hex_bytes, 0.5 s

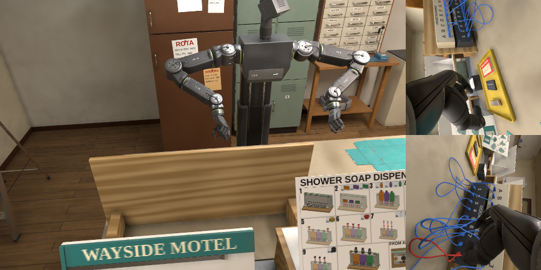R 46 834 1245, -44 68 -59, 80 0 -59, 16, tips 14 19 90, 14 60 91, 5 37 62, -9 34 55, -18 33 50. L 655 834 1281, 51 68 -53, 72 0 69, 16, tips 14 -19 91, 14 -60 92, 6 -36 63, -8 -34 55, -18 -33 50. Base. Camera 1019, -2 54 84, 100 4 0

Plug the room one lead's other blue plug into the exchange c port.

done
